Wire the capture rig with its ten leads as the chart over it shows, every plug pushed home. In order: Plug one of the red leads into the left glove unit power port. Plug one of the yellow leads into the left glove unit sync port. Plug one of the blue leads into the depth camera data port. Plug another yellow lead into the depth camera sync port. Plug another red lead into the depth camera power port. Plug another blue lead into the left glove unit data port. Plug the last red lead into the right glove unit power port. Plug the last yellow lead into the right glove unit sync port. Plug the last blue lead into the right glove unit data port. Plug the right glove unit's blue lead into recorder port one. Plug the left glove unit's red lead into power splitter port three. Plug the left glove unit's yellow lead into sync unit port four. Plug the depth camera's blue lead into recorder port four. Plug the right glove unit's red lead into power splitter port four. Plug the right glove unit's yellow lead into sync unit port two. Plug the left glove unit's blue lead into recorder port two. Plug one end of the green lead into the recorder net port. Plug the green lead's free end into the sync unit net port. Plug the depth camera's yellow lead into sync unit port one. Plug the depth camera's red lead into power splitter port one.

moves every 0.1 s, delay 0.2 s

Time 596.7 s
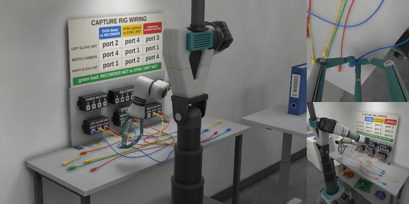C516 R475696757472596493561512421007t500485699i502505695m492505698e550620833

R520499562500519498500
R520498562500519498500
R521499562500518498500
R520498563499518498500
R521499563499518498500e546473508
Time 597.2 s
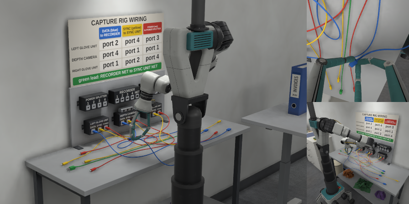C516 R483696784474597500536509407007t500485699i502505695m492505698e572612840

R520498563500518498500e541474506
R520498563500518498500e539475504
R520498563500519498500e536477502
R520498563499519499500
R520499563499519499500t501512496m509488495
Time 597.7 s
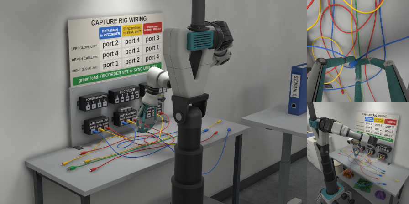C516 R492696812477597505510507401007t500485699i502505695m492505698e589602843

R519498563500518499500
R520498563500518498500
R520497563500518498500
R520498562499518498500
R519498561499519498500
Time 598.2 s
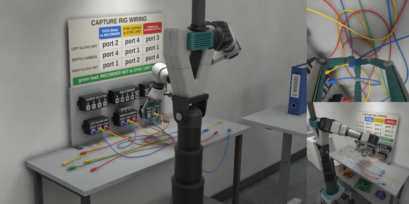C516 R500696841482598509482506402007t500485699i502504695m492505698e599595842

R517498558499520498500
R513499552500519498500
R509500547500515499500
R503503542500510499500e490498504
R497504539
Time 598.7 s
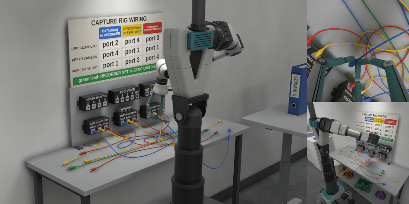C516 R507696866487598512456505410007t500485699i502504695m492505698e601592843

R492506530
R489506521501500500500
R491504510
R495501504
hold
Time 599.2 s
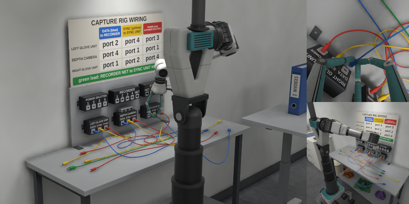C516 R505699878488599512453505412007t500485699i502504695m492505698e596593844

hold
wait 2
R499497498501497500500
R498497499502495500500
R497497500
R496498502
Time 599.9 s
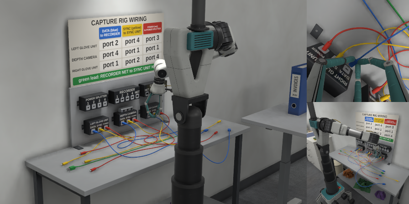C516 R504699879488598513454506411007t500485699i502504695m492505698e594593844

R496498502
R496498502
R496498502
R496497502
hold
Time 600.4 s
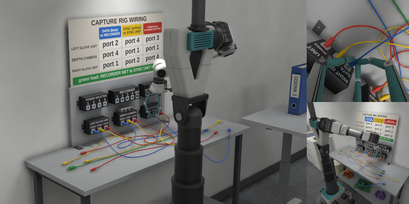C516 R502699880487598514456507410007t500485699i502504695m492505698e593593844

R497497501t501513496m510487494
Rt501515495i492492496m513486493
R498498500t501516494i489491495m515484491
Rt501517494i488490494m516484491
Rt501517494
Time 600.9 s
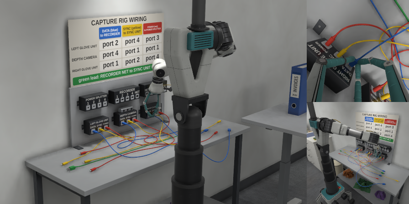C516 R501699881488598513457507410007t500485698i502504695m492505697e592594845

R498498501t501517494
R496498502
R495497504
R493496505t501517494m515483491
R492496505t501517494
R491496506t501517494
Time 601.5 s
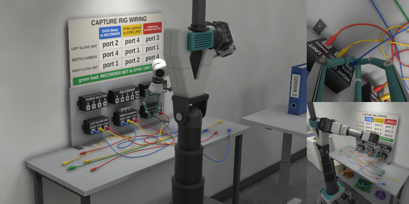C516 R501698881488598513457507410006t500485698i503504695m493505697e591594845

R490496506t501517494
R489496507t501517494
R489496506t501517494i485490493m512482491
Rt502517494i486491494
R495496503i486489494m516488492
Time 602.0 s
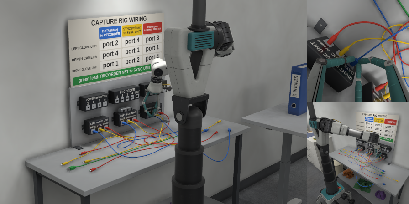C516 R500699882489599513456506410007t500485698i504505696m494506697e589594845

R499498499
R502500497
hold
hold
hold
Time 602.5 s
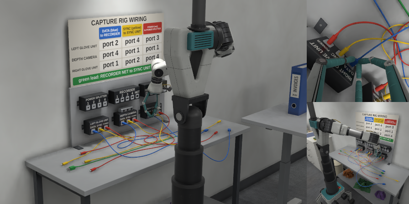C516 R500699882488598513456507410006t500485698i504505696m494506697e591594845

hold
R500498498t500513496i491492496m513490494
R501498497t500504499i497497499m504497498
Rt500499500i501500500m499500500
R502498496t500499500i501501500m499501500
R503498496t500499500i502501500m499501500
R503496496t500499499i503501500m499501499
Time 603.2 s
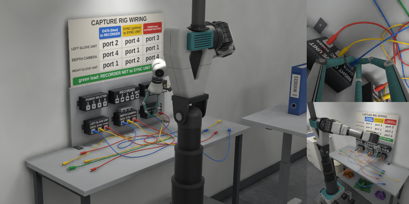C516 R500699882487598514456507410009t500484699i504505696m493506698e591594845

R504492495t500497499i504502500m497501499
R505489494m498501500
R504490495t500498501i506503502m494502502
Rt500500501i507502502m494502502
Rt500500501i507502502m494502501
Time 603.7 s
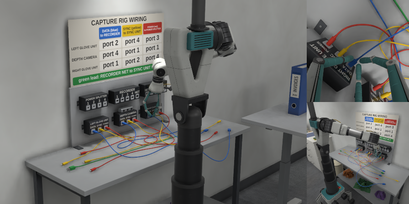C516 R502696880487598514456507410017t500480698i508508696m490508697e594593844

Ri505501502m496501501
Ri503501501
hold
Ri501500500
R501497497i500499500m501499500
R508490492501502500500i500500501m500499500
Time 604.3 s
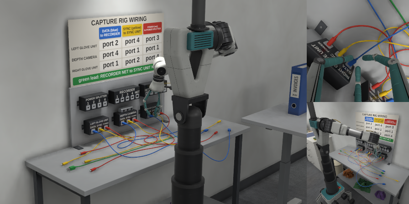C516 R502696880487598514457507410028t500480699i517510699m482510700e594593844

R517483487501504500500
R530480485501505500500
R541483486501507500500i500500499m500501500
R545489490501512500500
R546495493501517500500
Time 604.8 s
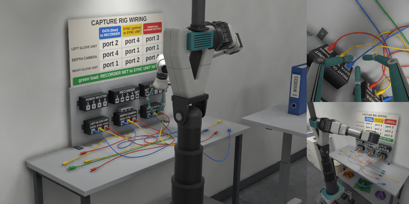C516 R511690876488598516452508413028t500480699i517510700m483510699e604589842

R550499496502520499500
R557501498502521499500
R563502498502521499500
R565502499502521499500
R566503499503520499500
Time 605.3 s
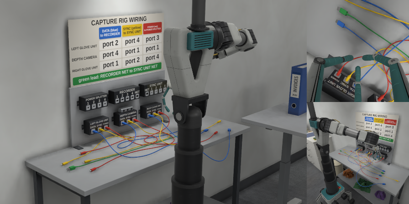C516 R532690876493598521431510428028t500480699i517510699m483510700e617585837

R565503499503520499500
R566503499503520499500
R565502499502520500500
R565502499502520500500
R565502499502520500500
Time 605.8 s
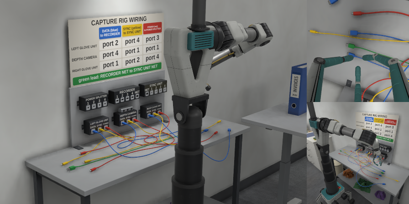C516 R564692877502597526412513455028t500480699i517510699m483510700e635575826

R564503499502521499500
R561503500503521499500e518487481
R554505500503521499500
R547507499503519499500
R543513499502515499500
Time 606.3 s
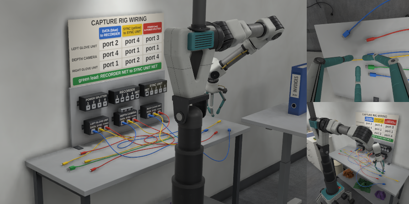C516 R591693878510596527402515485028t500480699i517510699m483510700e644567817

R540518499501511499500
R532523499501508500500
R522523499501506500500
R511516499
R505507499500502500500
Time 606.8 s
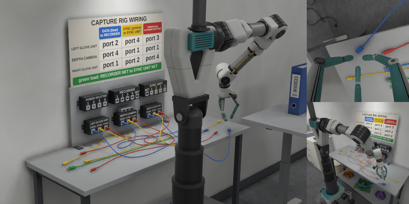C516 R607702878515595527401515502028t500480699i517510699m483510700e645567816

hold
hold
hold
hold
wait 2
R499498499
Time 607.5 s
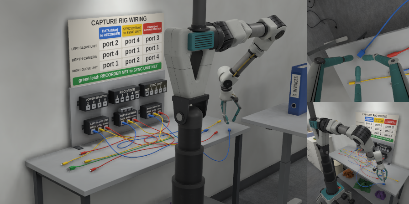C516 R609704878516595527401515504028t500480699i517510699m483510700e645567817

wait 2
R498509497
R497518496
R497525497
R498525498
R501522499
R501520499
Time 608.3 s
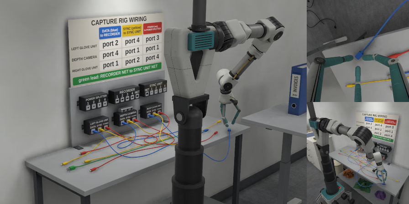C516 R608710878516595526401515504028t500480699i517510699m483510700e642571820

R502518499
R503515499
R503511498i503502502
Ri507504505
Ri511505506
